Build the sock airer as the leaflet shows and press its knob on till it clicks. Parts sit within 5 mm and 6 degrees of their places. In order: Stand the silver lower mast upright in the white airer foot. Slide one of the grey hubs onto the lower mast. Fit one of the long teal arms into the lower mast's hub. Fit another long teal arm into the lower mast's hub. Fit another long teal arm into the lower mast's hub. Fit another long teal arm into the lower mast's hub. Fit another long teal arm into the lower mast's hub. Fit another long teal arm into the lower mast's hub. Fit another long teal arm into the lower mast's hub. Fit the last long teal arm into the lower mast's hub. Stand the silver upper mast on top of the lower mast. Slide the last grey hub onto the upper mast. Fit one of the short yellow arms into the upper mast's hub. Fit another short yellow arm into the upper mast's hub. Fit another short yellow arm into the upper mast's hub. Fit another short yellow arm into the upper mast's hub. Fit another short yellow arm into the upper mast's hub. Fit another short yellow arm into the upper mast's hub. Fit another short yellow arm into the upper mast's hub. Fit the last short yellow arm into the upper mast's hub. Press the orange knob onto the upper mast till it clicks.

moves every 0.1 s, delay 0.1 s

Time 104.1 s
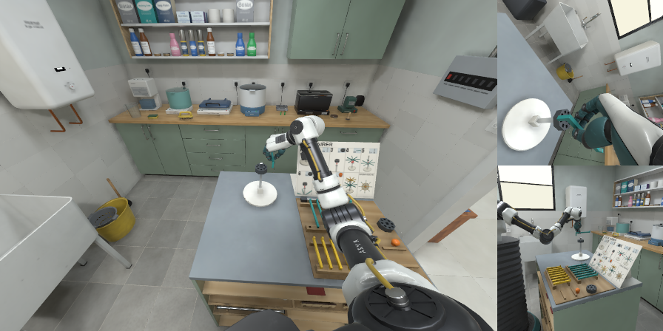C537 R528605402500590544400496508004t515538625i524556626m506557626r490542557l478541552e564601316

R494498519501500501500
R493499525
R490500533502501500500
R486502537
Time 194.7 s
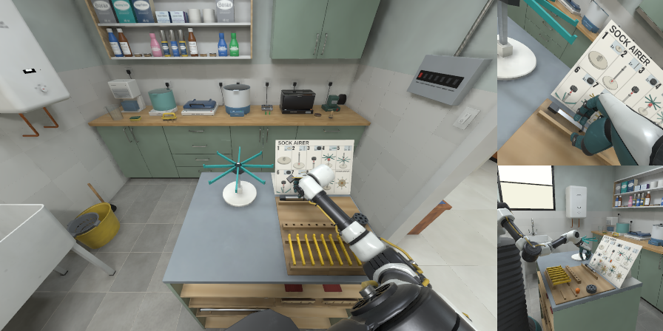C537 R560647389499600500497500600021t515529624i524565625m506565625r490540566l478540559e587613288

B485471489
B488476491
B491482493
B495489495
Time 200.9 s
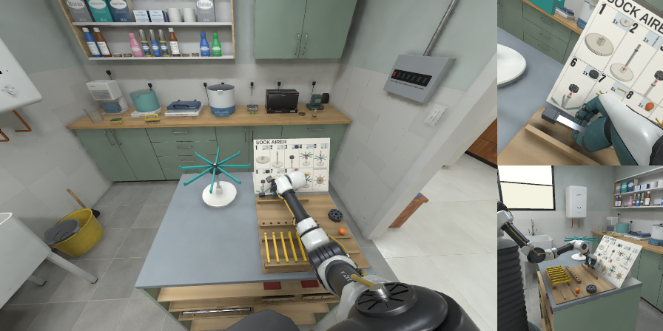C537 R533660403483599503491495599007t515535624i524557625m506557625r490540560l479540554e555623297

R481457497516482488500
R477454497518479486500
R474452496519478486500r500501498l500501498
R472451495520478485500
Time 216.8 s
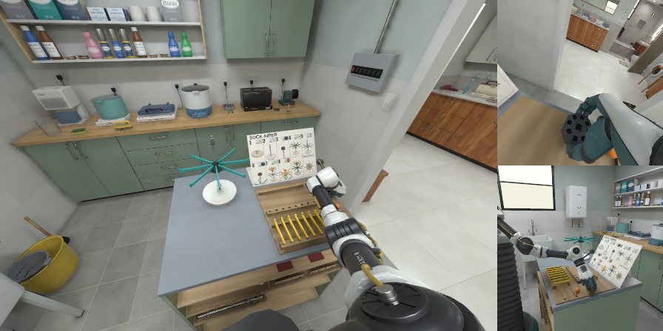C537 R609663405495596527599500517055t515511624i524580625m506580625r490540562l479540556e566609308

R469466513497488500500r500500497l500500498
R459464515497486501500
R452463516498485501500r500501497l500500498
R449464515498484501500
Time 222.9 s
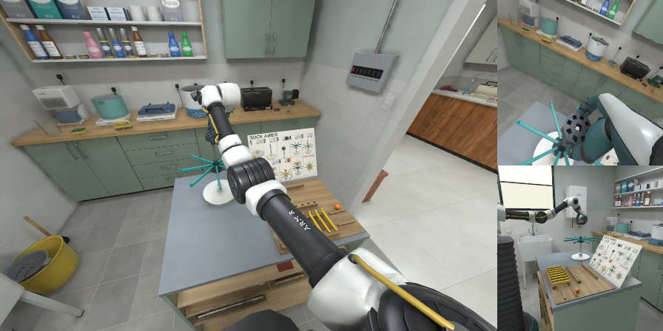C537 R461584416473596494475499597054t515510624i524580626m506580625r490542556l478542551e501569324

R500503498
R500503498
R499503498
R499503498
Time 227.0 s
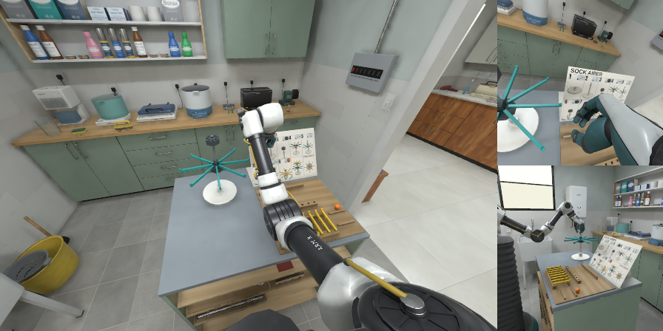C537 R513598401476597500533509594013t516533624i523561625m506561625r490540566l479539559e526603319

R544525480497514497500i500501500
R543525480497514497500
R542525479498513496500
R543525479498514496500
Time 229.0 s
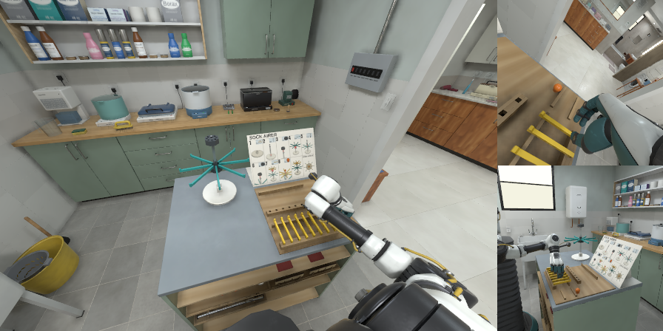C537 R591651359501600495597500524016t515531625i523562625m506562625r490540566l479539559e596608279

hold
R499499500
hold
hold
hold
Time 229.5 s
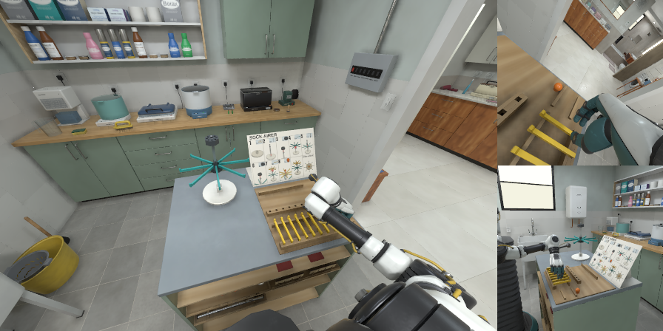C537 R592652359501600495597500524016t515531625i523562625m506562625r490540566l479539559e596609279

hold
R498498501
R498498502
hold
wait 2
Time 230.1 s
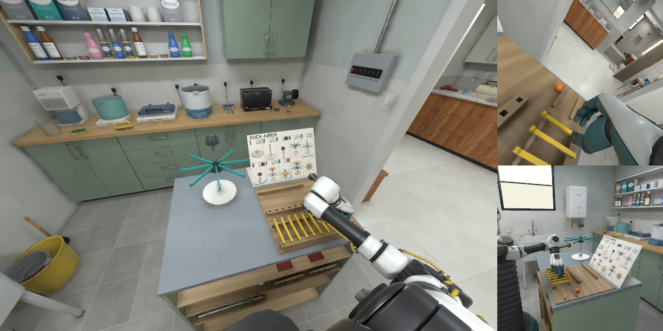C537 R591652359501600495597500524016t515531625i523562625m506562625r490540566l479539559e595610279

R499504500
R499511500
R499517500
R498520500
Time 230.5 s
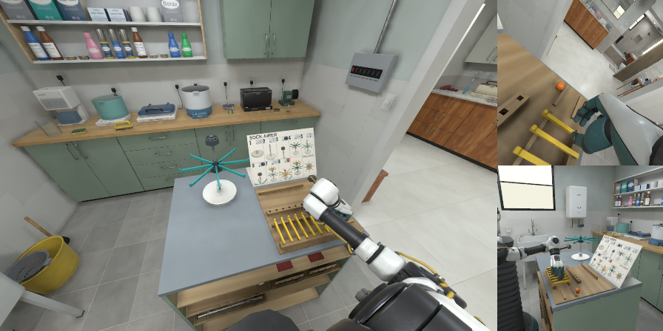C537 R591656359501600495597500524016t515531625i523562625m506562625r490540566l479539559e593612279

R498516500500501500500
R499511500
hold
R499500499
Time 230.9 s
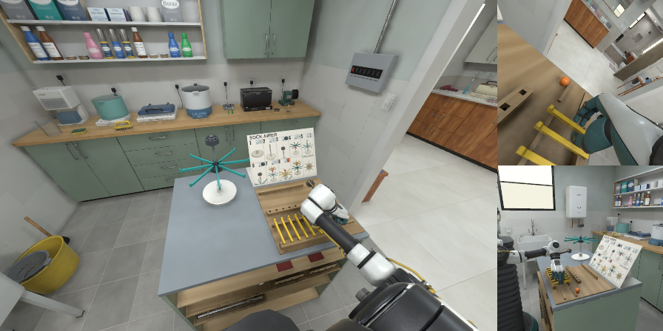C537 R591662359501600495597500523016t515531625i523562625m506562625r490540566l479539559e588617277

hold
hold
R500500500t500506500i500496500m500495500
R500501500500499500500
Rt500506500i500496500m500495500
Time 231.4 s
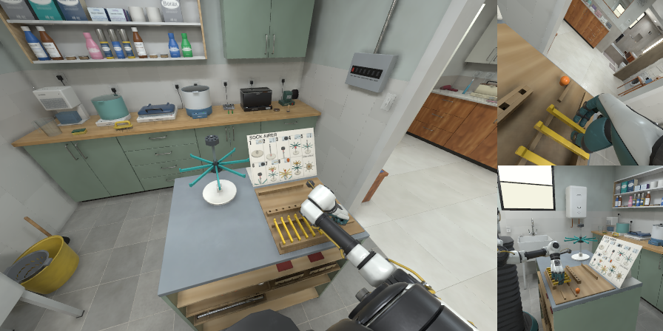C537 R591663359501600495597500523012t515534625i524561625m506560625r490540566l479539559e588617277

Rt500505500i500496500m500495500
Rt500501500i500496500m500499500
hold
Rt500506498i500499499m500497498r500500499
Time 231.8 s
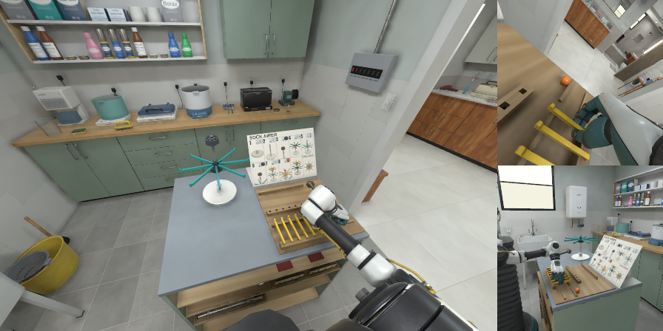C537 R592663359501600495597500524006t515536625i524557626m506557626r490540566l479539559e588617277

Rt501511497i499498499m500495498r500500497l500500498
R499494499
R499489499i499497499r500500497l501500497
R499483500t500508497i499496498r500500497
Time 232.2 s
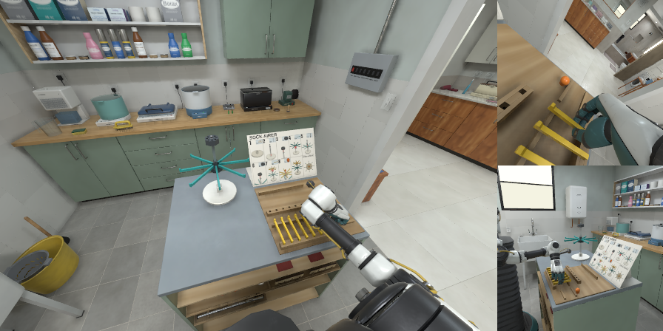C537 R592661359501600495597500524004t516538625i523558626m507557626r490540564l479540557e590616277

R498479501r500500497l501501498
R495475503500497500500r500500497l500500498
R490474507499493500500
R480472513499487500500r500501497l500500498
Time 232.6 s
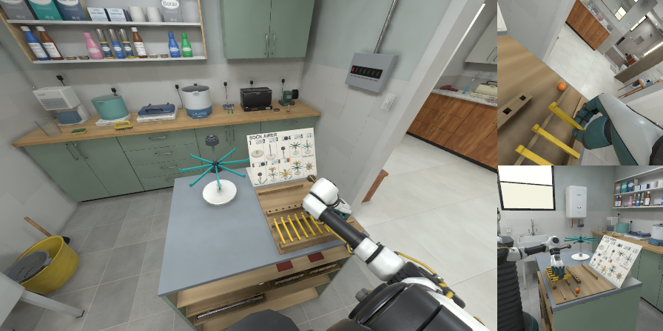C537 R590652361501600495596500528004t515538624i523557625m507557626r490540560l479540554e593611280

R470470519500481501500
R461469522500477502500
R455468524500476502500r500501498l500501499
R452467524501476503500
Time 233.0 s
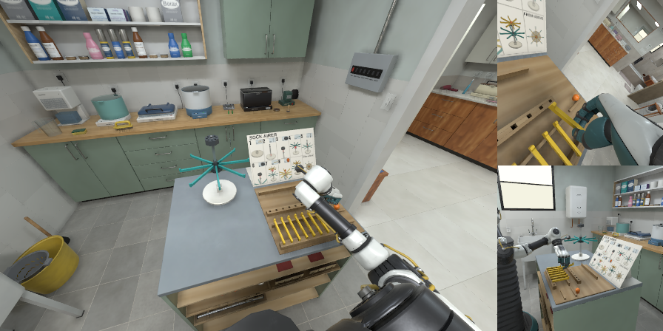C537 R575639370501600495582502557004t515538624i523557625m507557626r490541558l479540553e583616287

R451467523501476503500
R451467521501476503500r500502499l500501499
R450467520501476504500
R450467519502477504500
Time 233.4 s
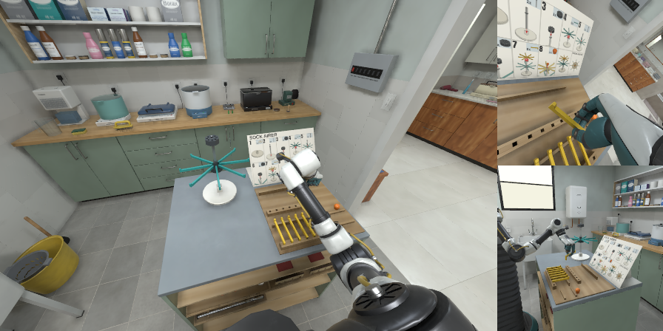C537 R554625380497600496557505582004t515538624i523557625m507557626r490543556l478542551e564620298

R449466518502477503500
R449466517502477502500
R450467516502477502500
R449466515502477502500
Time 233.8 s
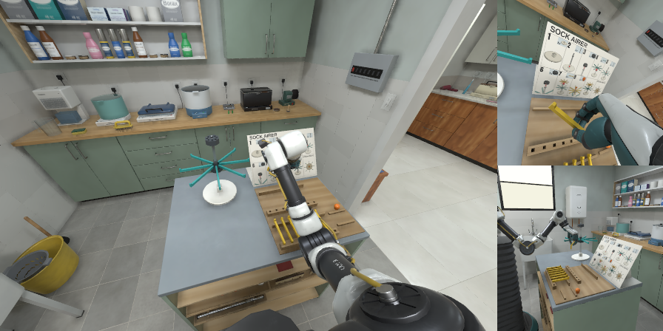C537 R533612388495600497526505596004t515538624i523557625m507557626r490543556l478542551e544616309

R449466514501478502500
R449466513502478502500
R449466512502478501500
R448465511502478500500
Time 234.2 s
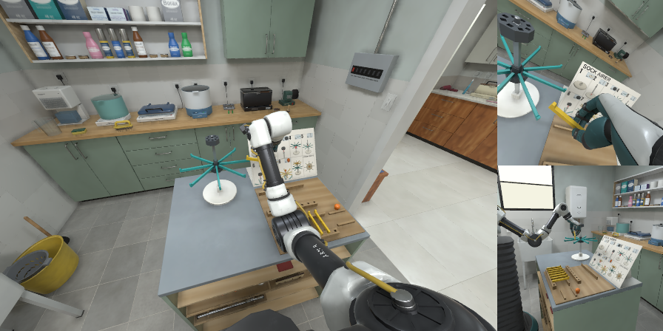C537 R514600394494600497497503600004t515538624i523557625m507557626r490543556l478542551e530609316

R448466510503478500500
R448467509503477500500
R447467508503476499500
R446467507504476498500
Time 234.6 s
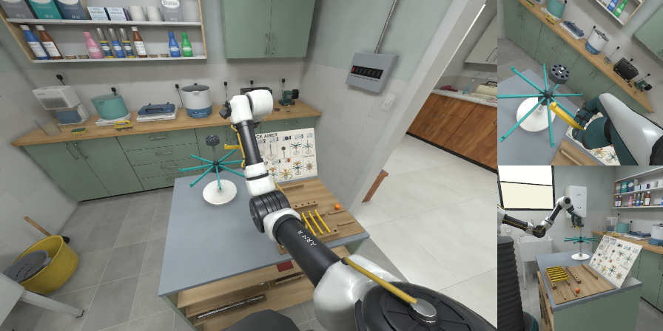C537 R492586399496600498464501593004t515538624i523557625m507557626r490543556l478542551e514594321

R446470505504476498500
R448474504503477499500
R451480503503478499500
R458489502503480500500
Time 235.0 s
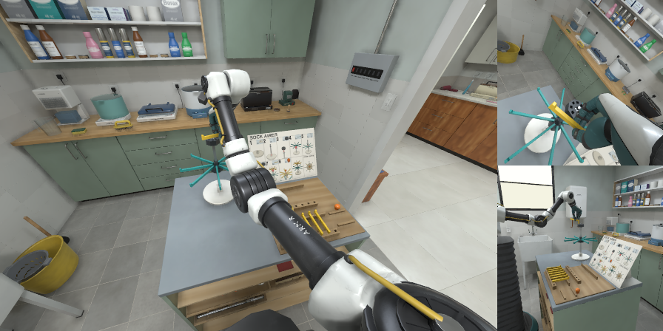C537 R467573403500600502431499572004t515538624i523557625m507557626r490543556l478542551e501571324

R464496501503482500500i500497499m499495497
R473502501502485500500
R481506500502489500500
R491507500501494500500
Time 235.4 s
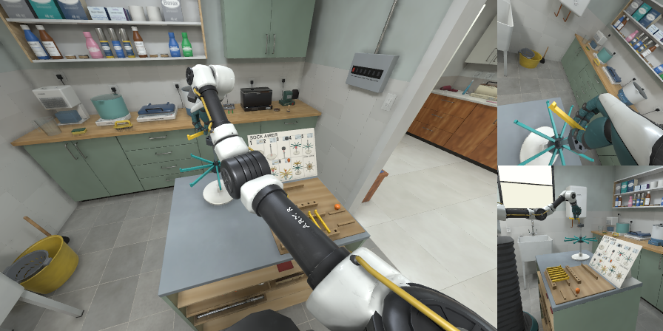C537 R456573404500600504417498556004t515538624i524558625m506556625r490543556l478542551e498563323

R496506499
R500502498
hold
hold
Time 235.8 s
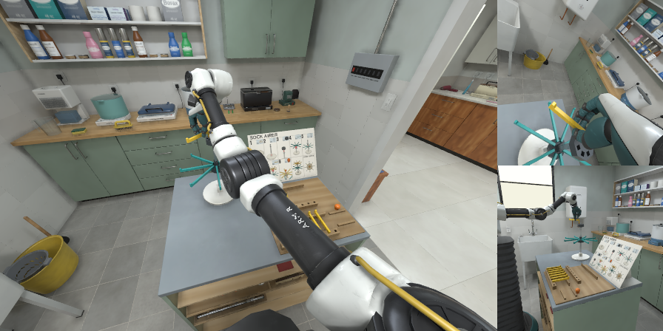C537 R454576404500600505415497553004t515538624i524558625m506556625r490543556l478542551e497562323

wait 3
R500498497
R501498497
hold
hold
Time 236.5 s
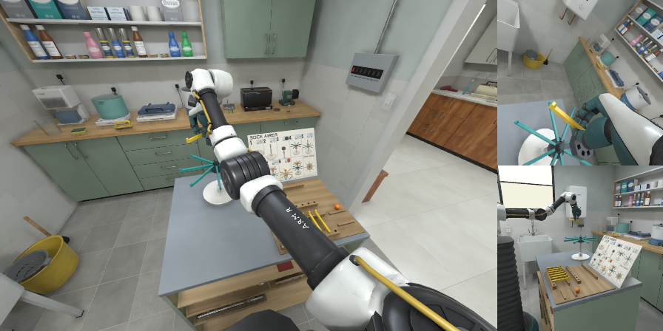C537 R454576404500600505415497553004t515538624i524558625m506556625r490543556l478542551e498563323

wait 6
R499499497500498500500
R498501495500494499500
R498502495500492499500
R498502496500494499500m500496499
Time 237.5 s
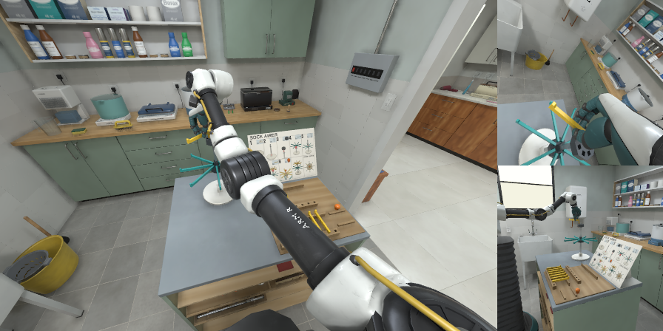C537 R454576403500600505413498550004t515538624i524558625m506556625r490543556l478542551e498563323

hold
R499501498
R500501498
R500502498
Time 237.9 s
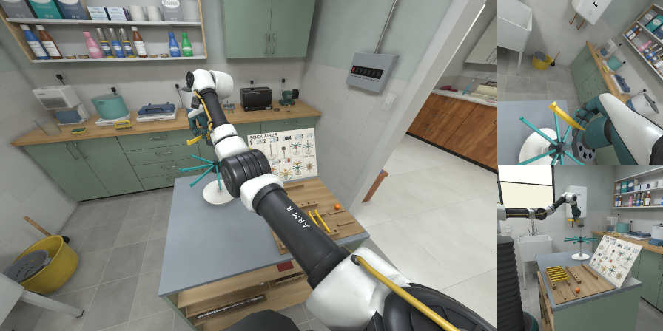C537 R454578403501600505411499545004t515538624i524558625m506557626r490543556l478542551e498562323

R500503498
R499504498
R499504498
R499503498
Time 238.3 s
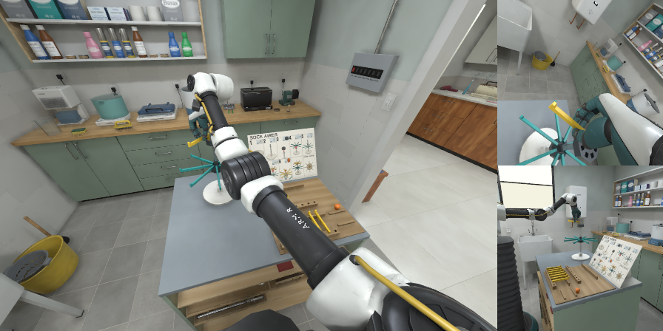C537 R454580403501600504411499545004t515538624i524558625m506556626r490543556l478542551e498564323

R500504498
R500504498
R500504498
R500503498
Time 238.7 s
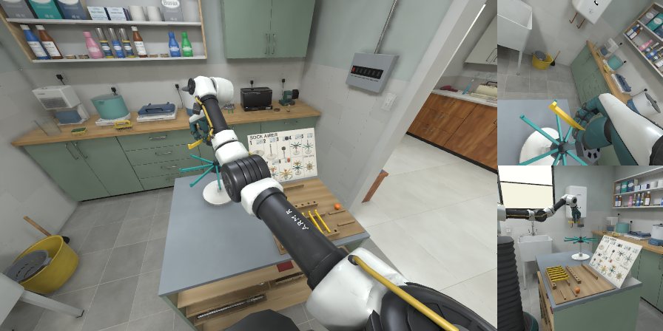C537 R454582403501600504411499545004t515538624i524558625m506556626r490543556l478542551e498566323

R500503498
hold
hold
Rt499507498
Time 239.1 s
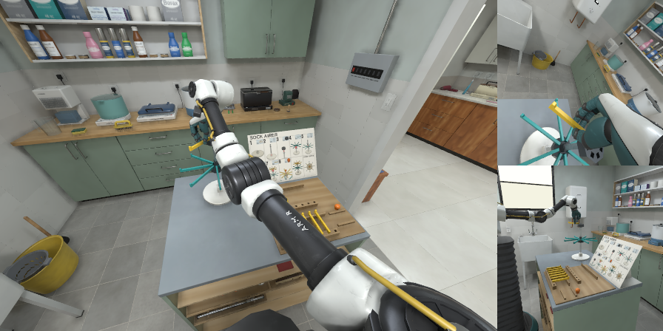C537 R454584403501600504411499545004t515538624i524558625m506556626r490543556l478542551e498567323

R499499498t500504499i500498500m500498499
R499500498t500499500i500501500m500501500
Rt500498500i500503500m500503500
Rt500496500i500505500m500504500
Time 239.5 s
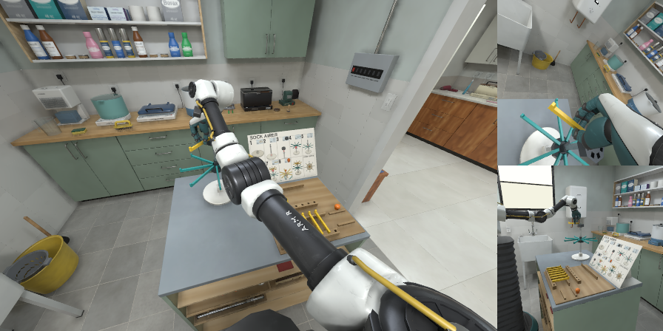C537 R454584403501600504411499545005t515537625i524558625m506557626r490543556l478542551e498567323

Rt500496500m500504500
R500497498t500496500i500501500m500504500r500499502l500499502
R500491498m500502500r500497504
R501484497r500499503l501498505
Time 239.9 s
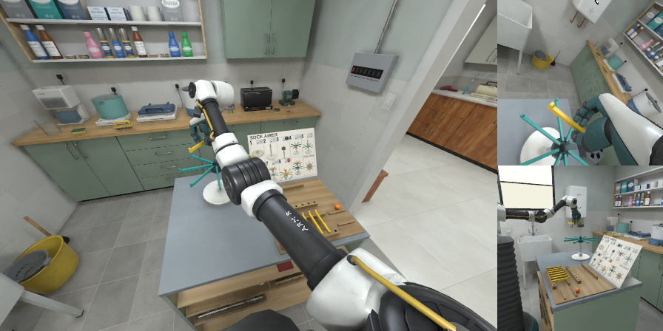C537 R454584403501600504411499545015t515532625i524562625m506562626r490542557l478541552e498567323

R507478494500500503500r500499506l500499504
R515477490499499506500l500500503
R526489485498499508500i500501500r500499505l500500502
R535502482498498509500
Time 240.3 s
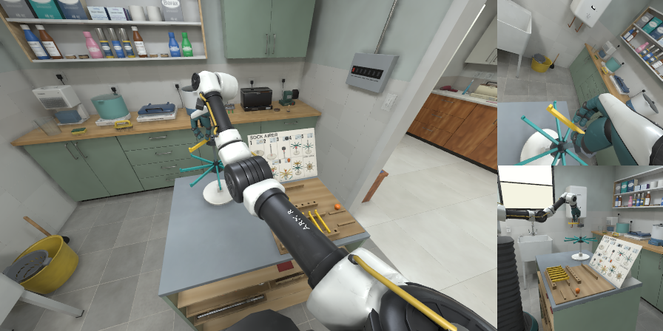C537 R457577401497600504411495545015t515532625i524562625m506563626r490541563l478540557e501568324

R538517479498497508500l500500501
R538527477498495506500l500500501
R537535476498494504500l501499502
R535536476499494503500
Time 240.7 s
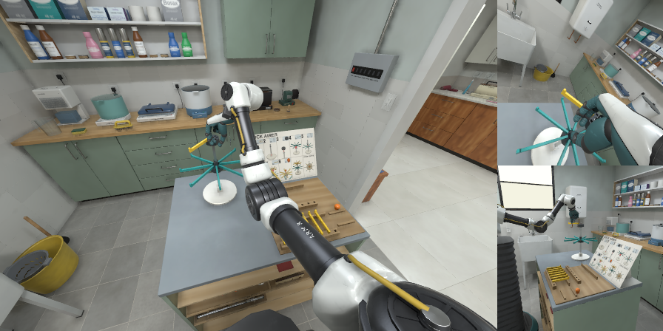C537 R471583393485599502410486541016t515532625i524563625m506563626r490540566l478540558e514588324

R534537475499493502500
R533537475499493501500
R533537474500493500500
R533537474500492499500
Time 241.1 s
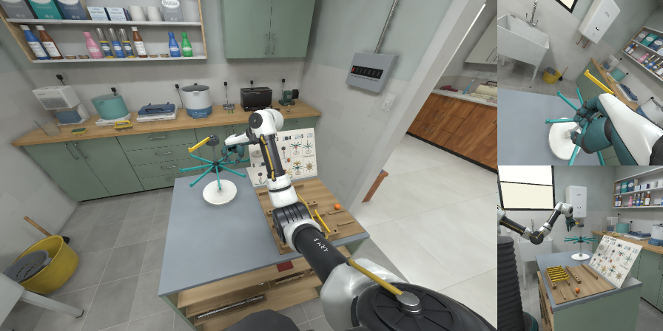C537 R486599383482598500407483532016t515532625i524563625m506563626r490540566l479539560e533606318

R532537474500491499500
R531537473500491498500
R532536473500491497500
R531535473500491497500
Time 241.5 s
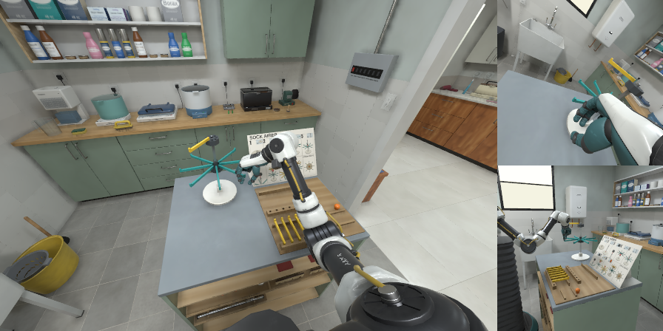C537 R500615372484599499403485521016t515532625i524563625m506563626r490540566l479539560e555615308

R531536473499490497500
R532536473499489496500
R532536473500488495500
R531535473500488495500
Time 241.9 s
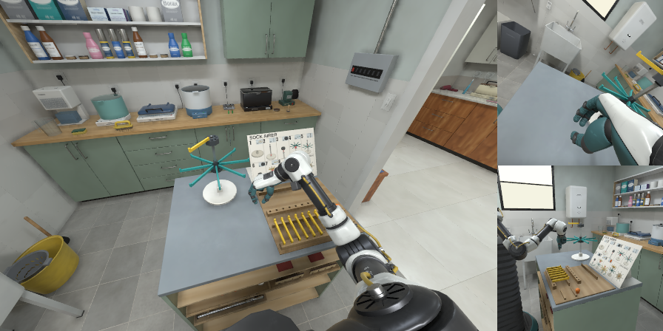C537 R514631361490599497401490506016t515532625i524563625m506563626r490540566l479539560e575614298

R530535474499488495500
R530534475499487495500
R527532478499488496500
R523529481500489497500
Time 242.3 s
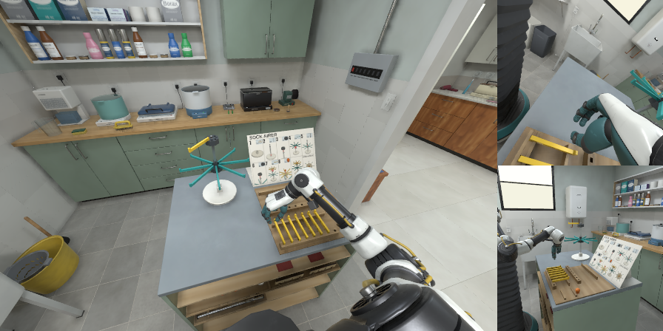C537 R527647350498600495401497488016t515532625i524563625m506563626r490540566l479539560e588611289

R514526487500493498500
R506523493500497499500
R501517497
R499510500
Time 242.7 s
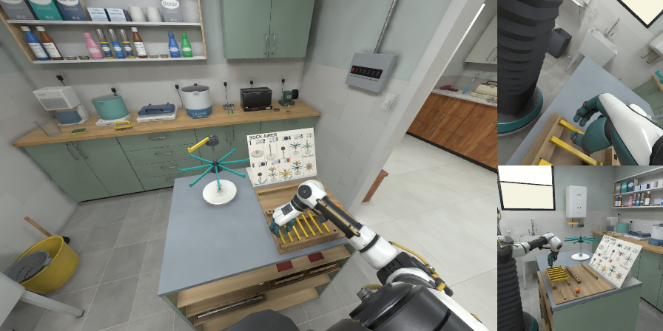C537 R534659344501600495403500477016t515532625i524563625m506563626r490540566l479539560e591611284

R499505500
hold
hold
hold
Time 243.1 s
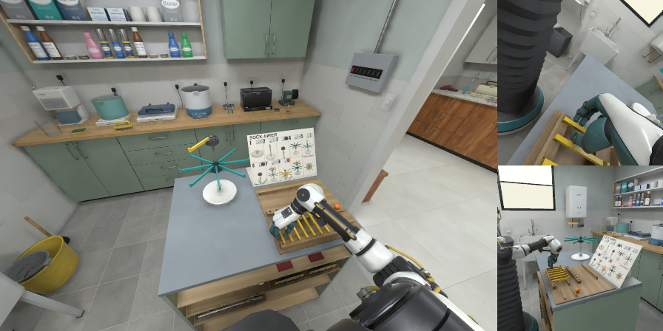C537 R535662344501600495403500477016t515532625i524563625m506563626r490540566l479539560e589613283

hold
hold
hold
R498498501
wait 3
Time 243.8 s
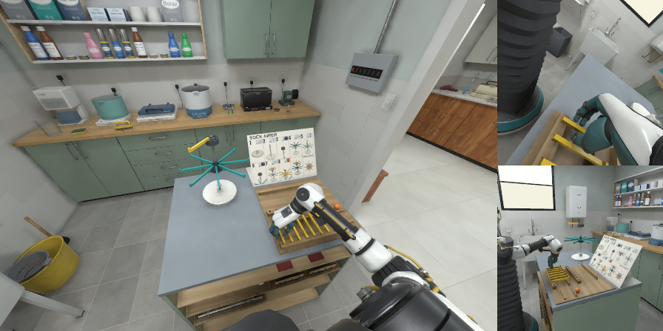C537 R534662344501600495403500477016t515532625i524563625m506563626r490540566l479539560e589614283

R498501499500499500500t500505500i500496500m500494500
R497502499
Rt500505500i500495500m500494500
Rt500505500i500495500m500494500
Rt500500499i500495500m500499499
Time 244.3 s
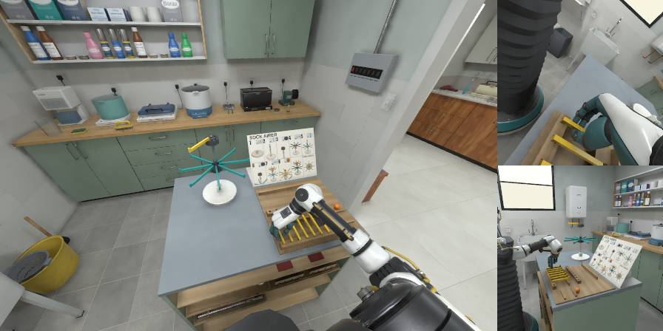C537 R534663344501600495403500476007t515536625i524558625m506557626r490540566l479539560e588615283

Rt500500499i500495500
Rt500506498i499499499m500496498
R499498499t501512497i499498498m500494498r500501498l500500498
R499495499r500500497
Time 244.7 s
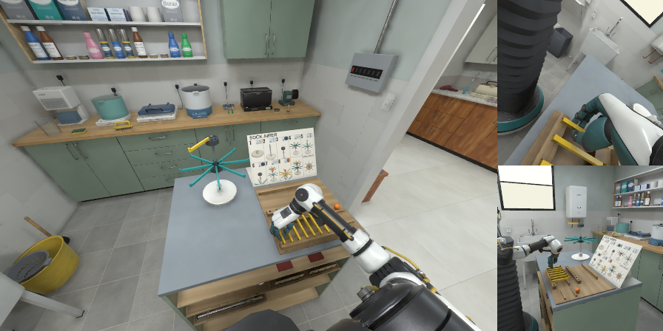C537 R534663344501600495403500476006t515535624i524555626m506556625r490540566l479539560e588615283

R499490499i499497499l501500497
R499483499r500500497
R499478500i499496499m499494498r500500497l501501497
R497475503500502499500
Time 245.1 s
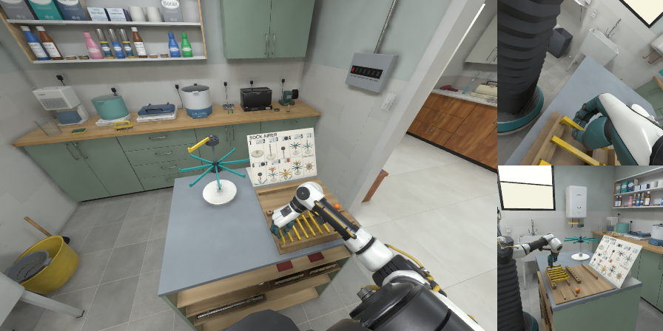C537 R534658344501600495403500476004t516537624i523557625m506555626r491540562l479539556e591611285

R493473508500505499500r499500497l500500498
R486471517500510500500l500500498
R481469527500515500500
R476466534500518500500t500509497r500501498l500501498
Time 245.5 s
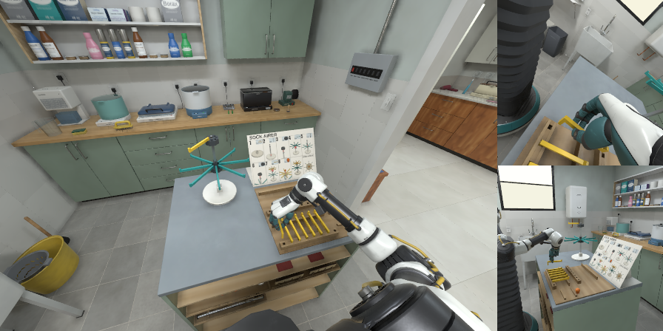C537 R530647350501600495401501487004t516537624i523557625m506555626r490540559l479540553e588610290

R473463539500519501500
R472461541501519501500
R472461540501520501500
R472460539501520501500m500494497r500502499l500501499
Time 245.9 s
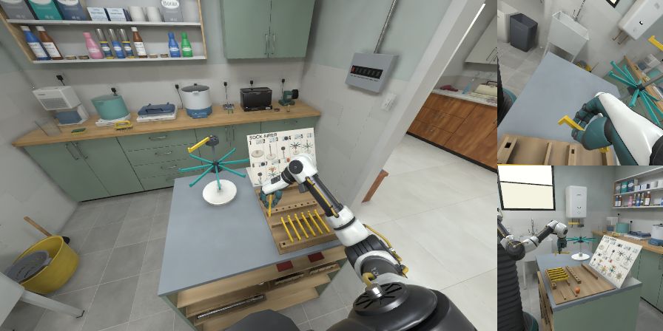C537 R521633364499600495401499511004t516537624i523557625m506555626r490541557l479541552e575613299

R472459539501519501500
R472458538501519501500
R473458537501519500500
R472456536501519500500
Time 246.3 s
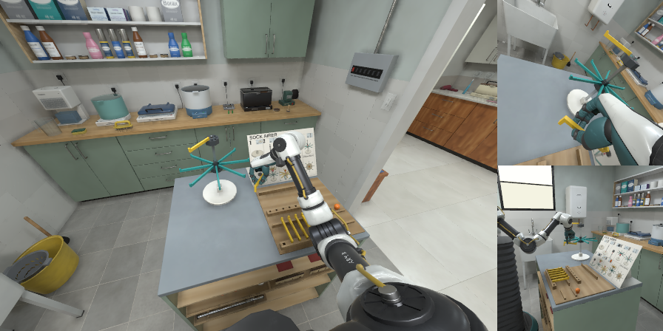C537 R508614383495600496409497542004t516537624i523557625m506555626r490543556l478542551e547609315

R472455533500519500500
R471454532501520500500
R472454530501521499500t499509498
R470453529501521499500
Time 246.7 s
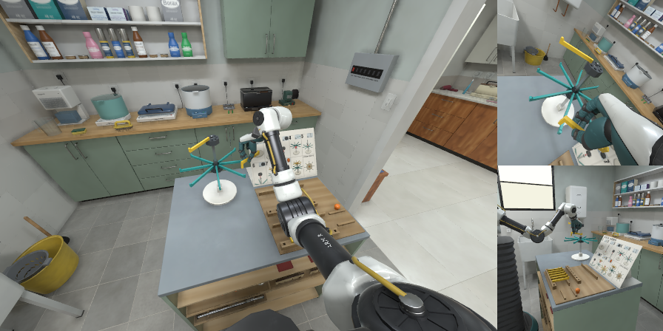C537 R498598397493600496423497563004t516537624i523557625m506555626r490543556l478542551e531599322

R470454527501521499500
R469458525502522499500
R470464523502522499500
R471475519502521499500
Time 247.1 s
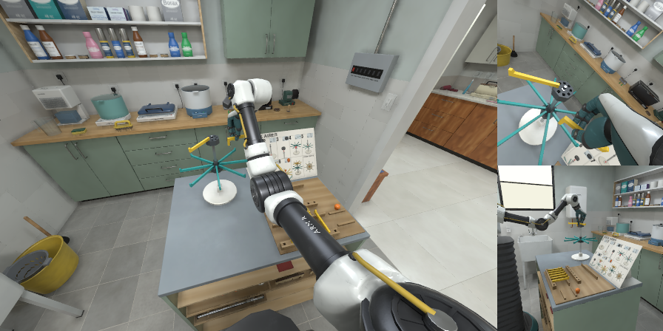C537 R486579409493600498446498584004t515537625i523556625m506555626r490543556l478542551e513578327

R474486516502519498500
R479498513502516498500
R485505509502512498500
R493508504501507499500
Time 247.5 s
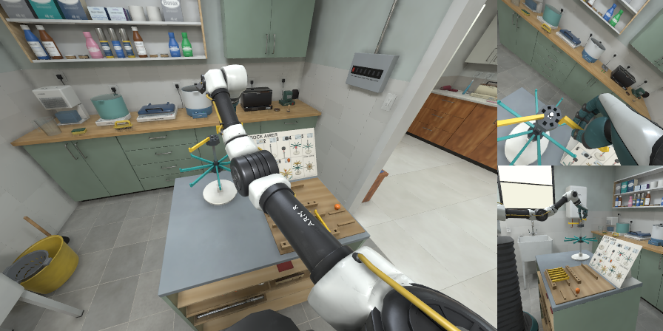C537 R475573417495600501471497596004t515537625i523556625m506555626r490543556l478542551e502563326

R498506501
R500504499
hold
hold
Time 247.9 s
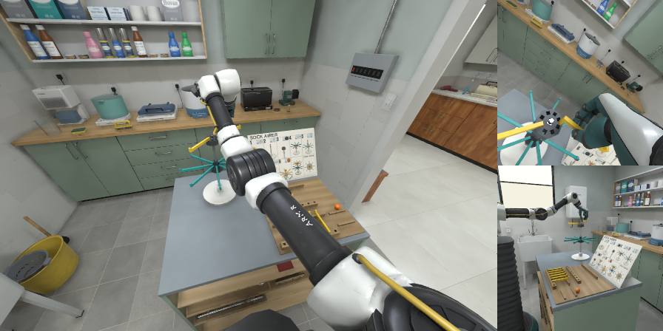C537 R473576419496600502477497597004t515537625i523556625m506555626r490543556l478542551e501563325

R499498497
hold
hold
hold
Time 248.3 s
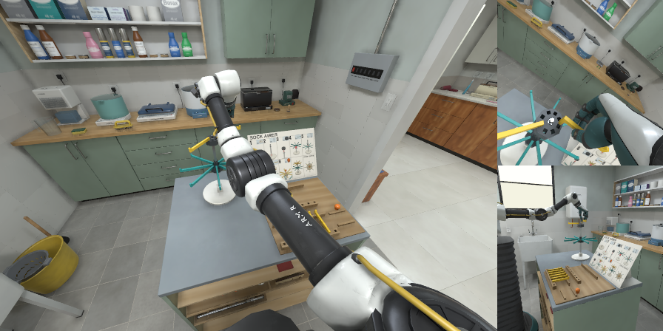C537 R473576419496600502477497597004t515537625i523556625m506555626r490543556l478542551e501563325

Ri500497499m500494496
R500497497
R501497497
R500498497
hold
